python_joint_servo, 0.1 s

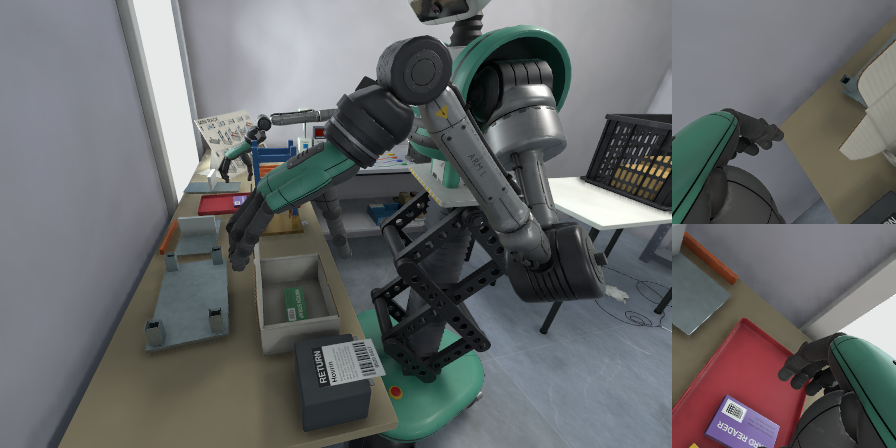R joints 57 47 -56 67 66 -46 -1, 639 -327 107, 1 1 -100, 97 24 1, 62, tips 15 8 124, 21 85 126, 4 85 125, -13 86 122, -28 88 110. L joints 0 45 41 124 58 -99 0, 382 448 302, 0 0 -100, -100 0 0, 96, tips 15 12 123, 21 -106 124, 4 -106 125, -13 -107 122, -28 -104 102. Torso joints 284. Base. Camera 361 753 501, -7 -88 -47, -100 6 4
right.servo_j([0.998, 0.821, -0.982, 1.168, 1.158, -0.810, -0.011])
right.gripper.move(0.062)
right.move_thumb(0.015, 0.008, 0.124)
right.move_index(0.021, 0.085, 0.126)
right.move_middle(0.004, 0.085, 0.125)
right.move_ring(-0.013, 0.086, 0.122)
right.move_little(-0.028, 0.088, 0.110)
left.servo_j([-0.007, 0.780, 0.719, 2.163, 1.009, -1.731, 0.006])
left.gripper.move(0.096)
left.move_thumb(0.015, 0.012, 0.123)
left.move_index(0.021, -0.106, 0.124)
left.move_middle(0.004, -0.106, 0.125)
left.move_ring(-0.013, -0.107, 0.122)
left.move_little(-0.028, -0.104, 0.102)
torso.move(0.284)
base.move(0.000, 0.000, 0.000)

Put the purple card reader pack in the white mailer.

right.servo_j([0.977, 0.792, -0.975, 1.086, 1.187, -0.760, -0.085])
right.move_index(0.021, 0.086, 0.126)
right.move_middle(0.004, 0.086, 0.125)
right.move_little(-0.027, 0.088, 0.110)
